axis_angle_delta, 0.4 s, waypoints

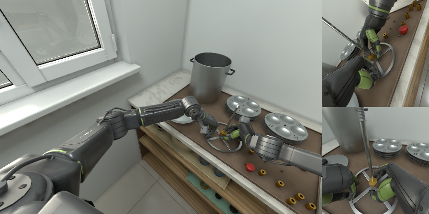R 575 -95 903, 14 59 -79, 95 -30 -6, 36, tips 15 21 124, 24 72 125, 7 73 125, -10 41 66, -21 40 59. L 548 -14 890, 1 0 -100, -57 82 -1, 0, tips 13 -45 122, 24 -46 122, 6 -53 125, -10 -43 56, -22 -42 51. Base. Camera 100 32 1439, 67 29 -68, 40 -92 0

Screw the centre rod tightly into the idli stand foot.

right position: 0.4 -0.1 0.2; rotation: 0.03 -0.01 1.00 25.6; thumb: 0.0 -0.1 0.0; index: 0.0 0.0 0.0; middle: 0.0 0.0 0.0; ring: 0.0 0.0 0.0; little: 0.0 0.0 0.0
left position: 0.0 0.1 -0.4; rotation: 0.92 0.35 0.14 0.4; thumb: 0.7 -2.9 -1.7; index: -0.4 0.9 -0.5; middle: -0.1 1.6 -1.0; ring: 0.0 0.0 0.0; little: 0.0 0.0 0.0
base: 0.0 0.0 0.0
